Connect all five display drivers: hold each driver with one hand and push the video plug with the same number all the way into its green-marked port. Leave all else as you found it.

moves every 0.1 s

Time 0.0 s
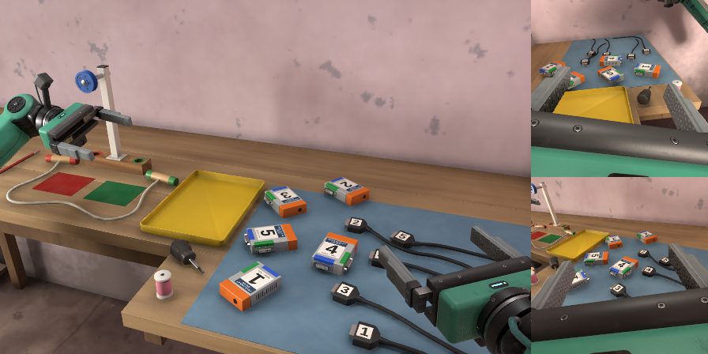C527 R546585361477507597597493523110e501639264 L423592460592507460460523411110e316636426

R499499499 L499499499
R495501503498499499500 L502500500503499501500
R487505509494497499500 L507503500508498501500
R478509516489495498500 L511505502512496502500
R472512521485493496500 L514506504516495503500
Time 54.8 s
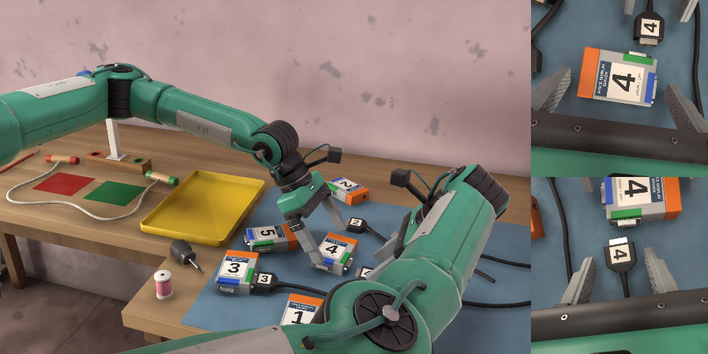C527 R545634409446581523539500592057e518586321 L530633425549583474453500412110e421575483

R499513498 L499513499
R499507498 L499507499
hold
hold
R498499498500500500490 L499499499500500500494
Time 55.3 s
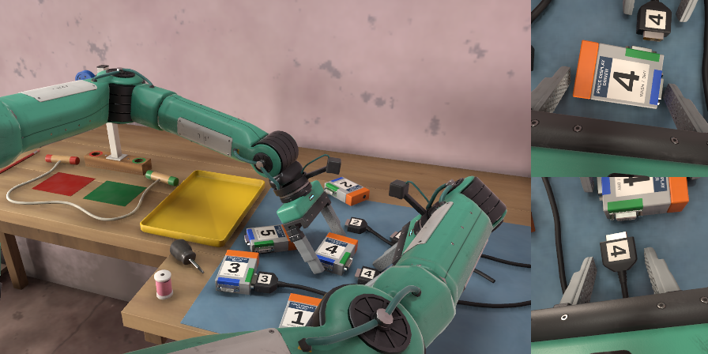C527 R545638408446581523539500592057e518588322 L530637425549583474453500412110e421577483

hold
hold
hold
R499499498500500500481 L500499499501500500481
hold
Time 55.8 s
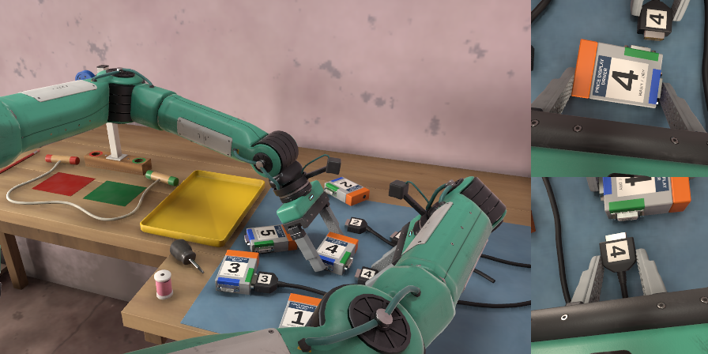C527 R545638408446581523539500592039e518588322 L530637425549583474453500412096e421577483

L500500499
L500500499500500500500
hold
hold
R499486499 L500487499
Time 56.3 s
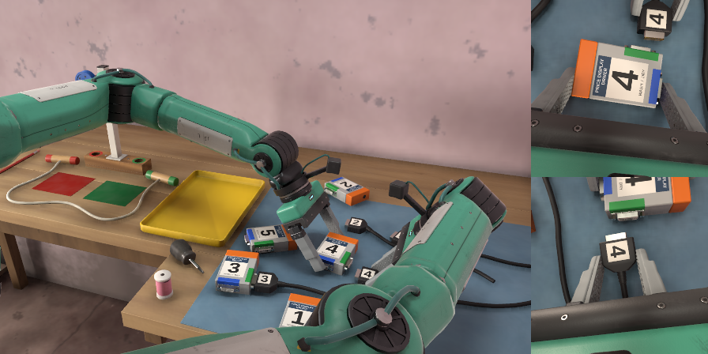C527 R545638408446581523539500592039e517588322 L530637425549583473453500412097e421577483

R498474500500501500500 L499474500501501500500
R494471507500504499500 L496470508500504500500
R489477516500508500500 L493475519500507500500
R484485526500513500500 L491483531500511500500
R481489532501516500500 L490488539500513500500
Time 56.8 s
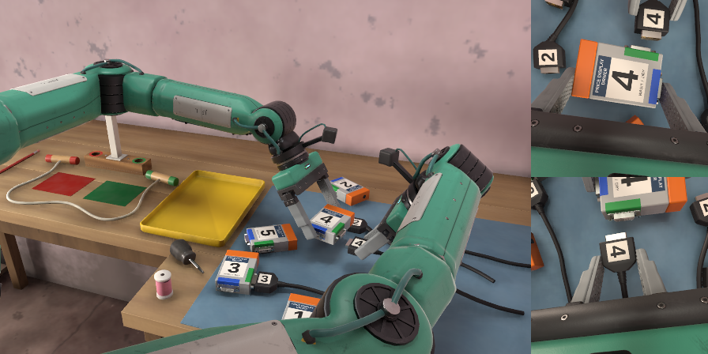C527 R540627417450581530552501585039e519584321 L527626435545583468442500419097e416574485

R480492533501517500500 L489491540500514499500
R480494534501517500500 L488493540500515499500e487500504
R480497534501517500500 L488496540500515500500e492503502
R479499534501517500500 L489498541500514500500e496503501
R480502534500517500500 L488503541501514500500e499505500
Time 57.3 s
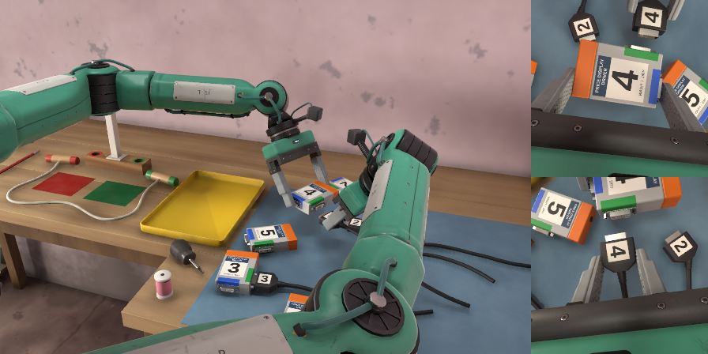C527 R530626436462581545576500565039e517585324 L521624458535583456423499437097e409575487

R481504533500516500500 L489504540501514500500
R482506531501515500500 L489507536500514500500
R484510527501514499500 L490511532500512500500
R487510522501512499500 L493511526501509499500
R489509517500508500500 L494511519501507500500
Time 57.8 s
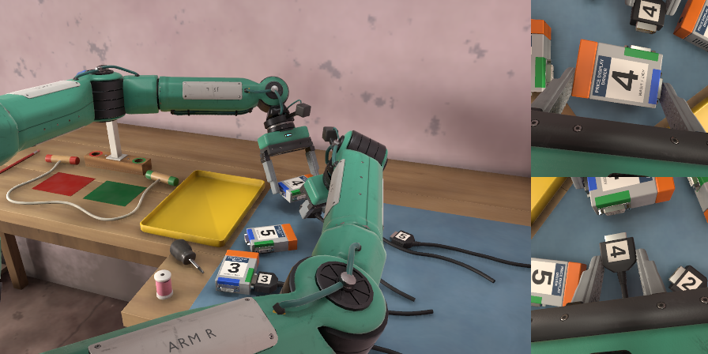C527 R522631452474581553590500544039e512587331 L517630476525583450411500455097e410578487

R493511511500504500500 L496515509
R494515508 L499519502500501500500
R496514506 L499517499
R496509504 L499511499
R498503501 L499504499
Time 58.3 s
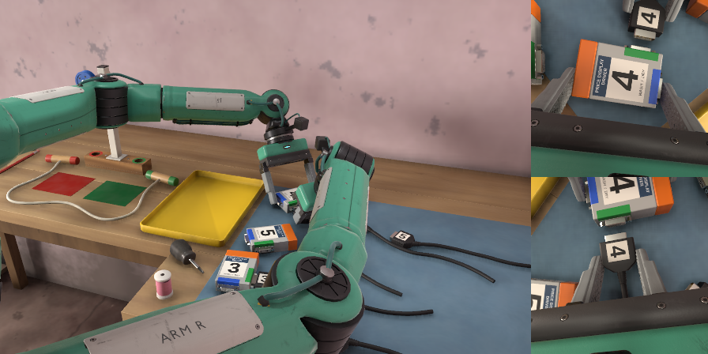C527 R519637456475581553591500543039e507589337 L516638477523583449410499457097e412582486

hold
R500499498
hold
hold
R499498502
R499497505 L500502498
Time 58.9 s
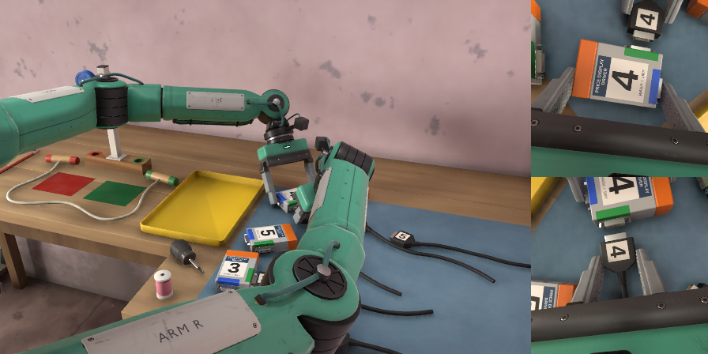C527 R519637457475581553591500542039e507589338 L516638477523583449410499457097e412582486

R498497506
R498498503
hold
hold
R499499499501500500500
R499500500
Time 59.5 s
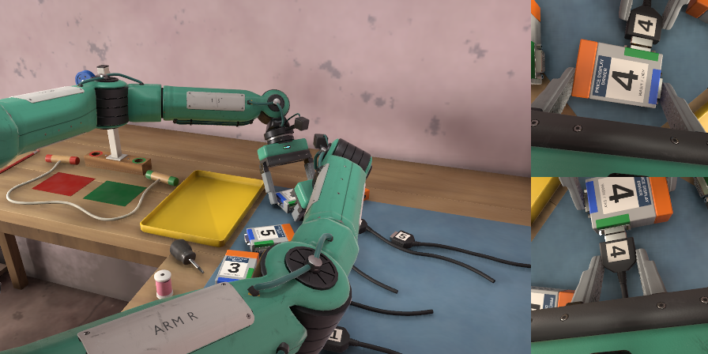C527 R519637459475581554591500542039e505589340 L516638477523583449410499457097e412582485

R498500501
R498499502
R497500504 L500503497
R496500506501500501500
R495501508 L501503496
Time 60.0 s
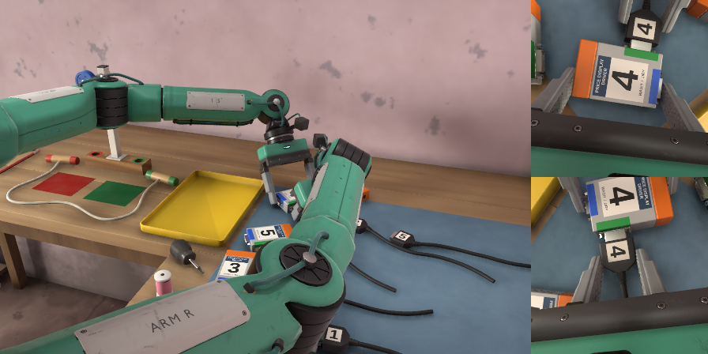C527 R519637460474580554590500543039e503589342 L516638477523583449410499457097e412582485

R494502509
R494501509
R493500508502500500500 L501503493
hold
hold
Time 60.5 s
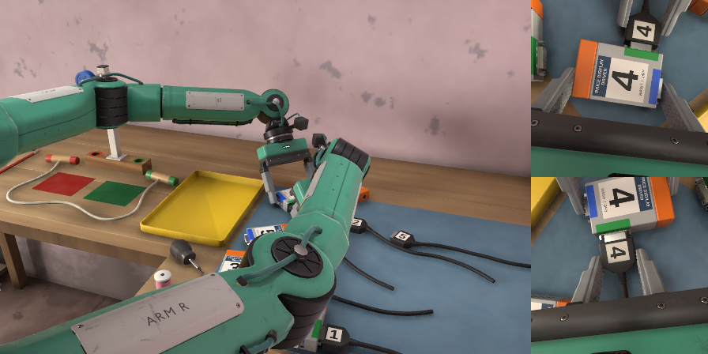C527 R518637461475581553590500543039e501588344 L516638478524583450410500457097e412582486

R494501507 L502503493
R495501509 L502504494
hold
hold
hold
R494501509 L502504493
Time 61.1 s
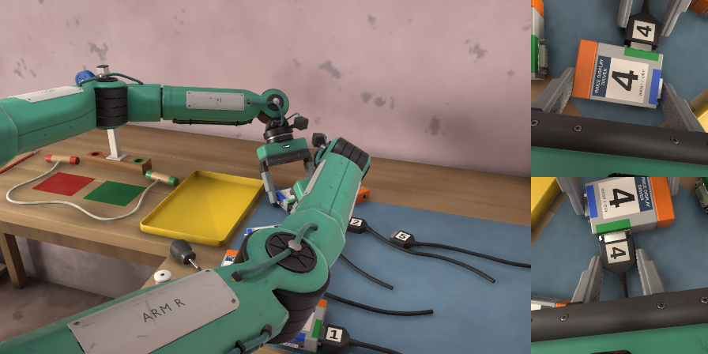C527 R518637462474581553590500543039e500588346 L516638479524583450410500457097e412582485

R494501510
L502504493
hold
hold
R497500503 L501503494
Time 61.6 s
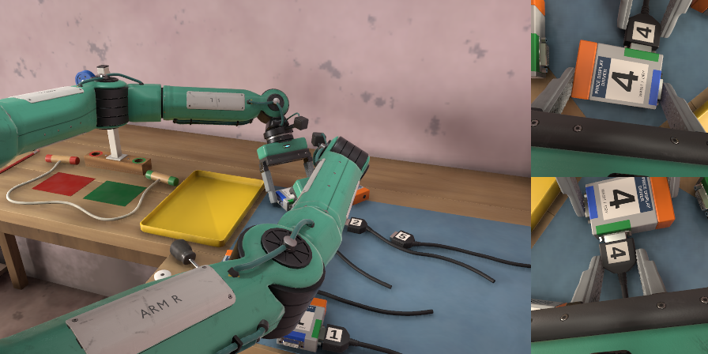C527 R518637463474581553590500543039e499587347 L516638479524583450410500457097e412582485

R499499499501501500500 L500502497
R500498499
hold
hold
R500498499500501499500 L499502498
R500498499499501498500
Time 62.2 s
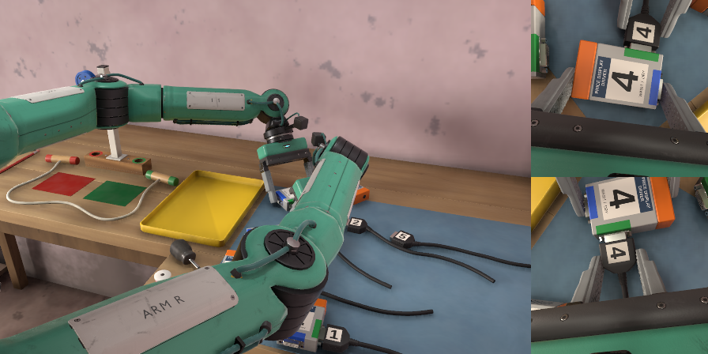C527 R518637463475581553590500543039e499587346 L516638479524583449410500457097e412582485

R500498498499501499500
R501498497 L500502497
R500499499
R498499502 L500503496
R497500504 L500503496
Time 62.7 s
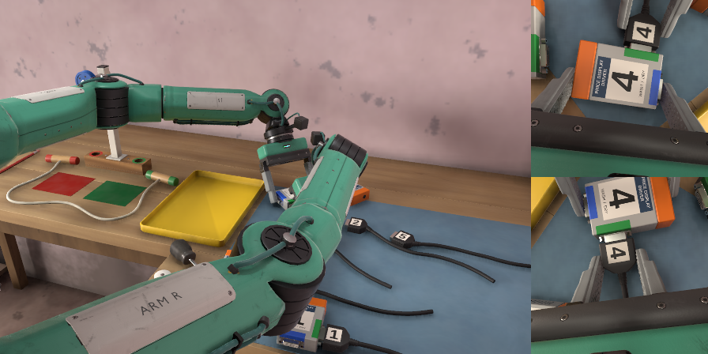C527 R518637463475582551590500543039e499586347 L516638479524583449410500457097e412582485

R496500507
R495501508 L501503495
R495501508
R495500506502501500500
hold
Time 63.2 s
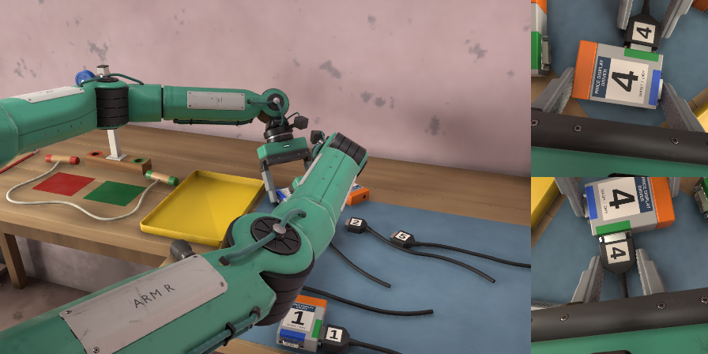C527 R518637464475582551590500543039e496585350 L516638480524583450410500456097e413582485

hold
R497500504 L501502494
R498499502 L500501496
R500498499501501500500e500496501 L500501497
R501498497
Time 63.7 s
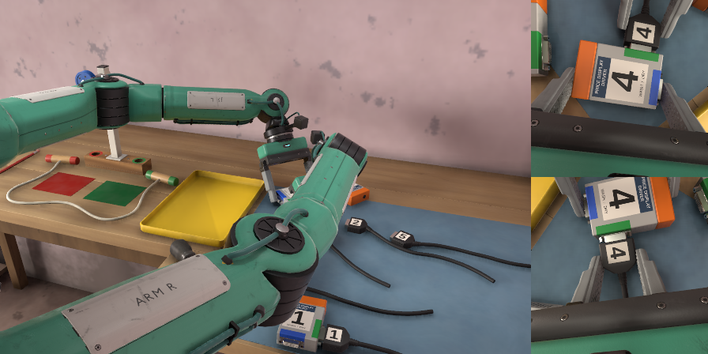C527 R518637464475582551590500543039e497585349 L516638480524583449410500457097e413582485

R501498496 L499500498
hold
R500498498
R500498499 L498499498
hold
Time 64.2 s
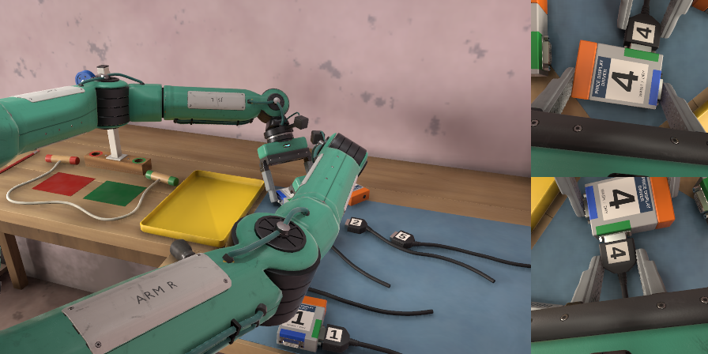C527 R518637464475582551590500543039e498585349 L516638480524583449410500457097e413582485

L499498498
hold
R500498498
R499498498500501499518 L499499497500501500514
hold
R499498498
